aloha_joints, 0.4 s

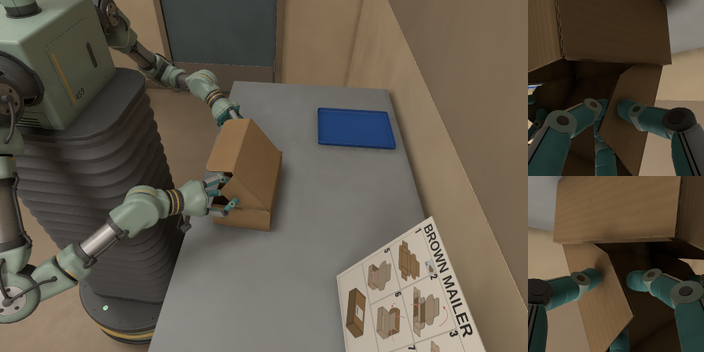R joints 10 42 -37 127 -165 44 118, 463 -99 132, 68 62 -39, -49 78 38, 28, tips 0 -25 147, 17 10 147, -15 14 146. L joints 3 39 -23 127 -152 47 99, 466 131 135, 69 -61 -38, 49 79 -37, 7, tips 0 11 146, 8 -5 148, 1 -14 144. Torso joints 429. Base. Camera 632 -672 802, -9 69 -72, 99 14 0
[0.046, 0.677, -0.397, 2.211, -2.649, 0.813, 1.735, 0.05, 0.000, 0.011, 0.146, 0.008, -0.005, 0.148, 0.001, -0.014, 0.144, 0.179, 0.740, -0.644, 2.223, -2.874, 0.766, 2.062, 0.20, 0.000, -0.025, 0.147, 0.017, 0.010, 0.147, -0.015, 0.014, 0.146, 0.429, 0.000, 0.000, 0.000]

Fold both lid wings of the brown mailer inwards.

[0.057, 0.685, -0.412, 2.196, -2.613, 0.805, 1.726, 0.00, 0.000, 0.005, 0.144, 0.000, 0.000, 0.142, -0.001, -0.001, 0.143, 0.181, 0.741, -0.645, 2.220, -2.870, 0.763, 2.062, 0.00, 0.000, -0.001, 0.135, -0.009, -0.005, 0.128, 0.008, -0.005, 0.129, 0.429, 0.000, 0.000, 0.000]
